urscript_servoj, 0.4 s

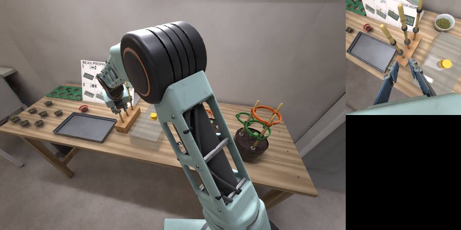R joints -43 34 -2 89 -10 29 20, 556 424 199, 43 24 -87, 49 -87 0, 34. Torso joints 329. Base. Camera 3 137 690, 73 2 -69, 2 -100 0
servoj([-0.7523, 0.5870, -0.0424, 1.5589, -0.1746, 0.4975, 0.3469])
rq_move(192)
set_torso([0.329])
set_base([0.000, 0.000, 0.0000])

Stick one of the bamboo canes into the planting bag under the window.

servoj([-0.7526, 0.5940, -0.0427, 1.5535, -0.1767, 0.4842, 0.3446])
set_base([0.000, 0.000, -0.0001])
